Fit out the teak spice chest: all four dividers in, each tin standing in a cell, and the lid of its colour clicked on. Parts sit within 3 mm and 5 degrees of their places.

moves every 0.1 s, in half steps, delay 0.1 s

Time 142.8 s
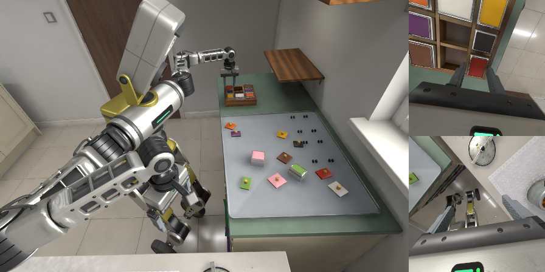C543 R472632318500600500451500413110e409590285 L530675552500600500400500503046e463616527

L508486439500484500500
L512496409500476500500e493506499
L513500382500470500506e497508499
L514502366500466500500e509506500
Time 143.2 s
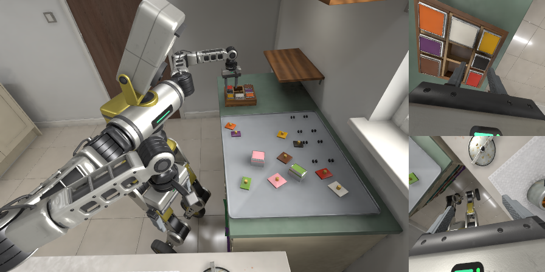C543 R472632318500600500451500413110e409590285 L532670540500600500400500492049e461615527

L515502359498462501503e525504502
L517500358498462501500e541500503
Re497494503 L516500357498464501503e555500501
L516500357498464501500e571500501
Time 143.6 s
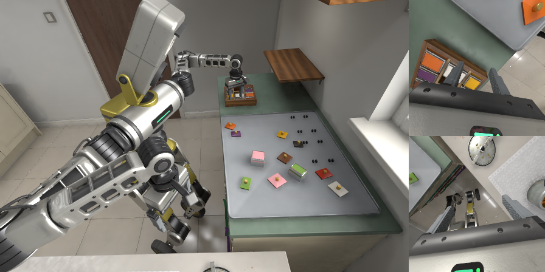C543 R472632318500600500451500413110e409589285 L536670507500600501407500463061e465616527

L518500356499462498500e590498495
L518502356499462498500
L516500357498462501504
L516500357498462501500
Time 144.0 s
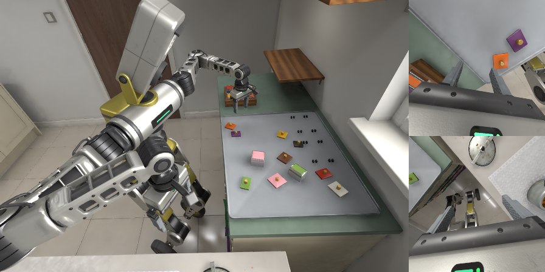C543 R472632318500600500451500413110e409588285 L539671476500600501421501439066e483615526

L518500356498464501500
L516500357497464499500
L516500357497462499500
L518500356498462501500
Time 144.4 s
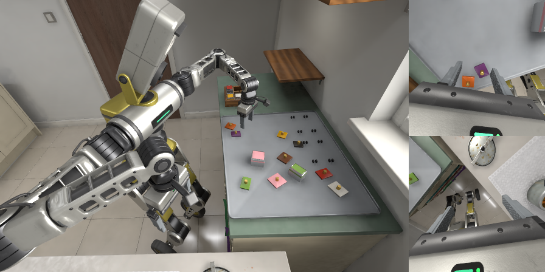C543 R472632318500600500451500413110e409588285 L542671450500600501437501422065e512611515

L516500361498464501503
L515500373497466499500e580486389
L511500394497472499500
L509500419499480498500
